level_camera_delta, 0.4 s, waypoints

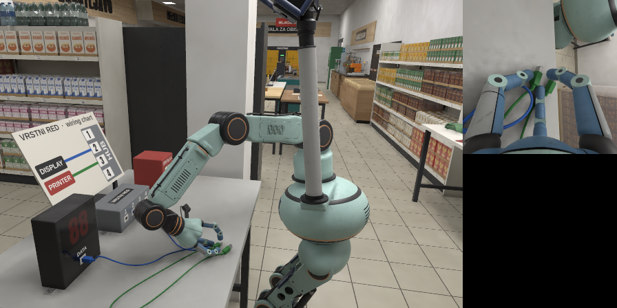R -40 578 927, 71 59 39, 68 -40 -62, 27, tips 0 -21 146, 19 10 147, -18 11 147. Base. Camera 599, 1 29 96, 100 -2 0

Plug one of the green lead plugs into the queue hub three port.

R500501501500500500494t500503501i495498500m504496500 B500500500
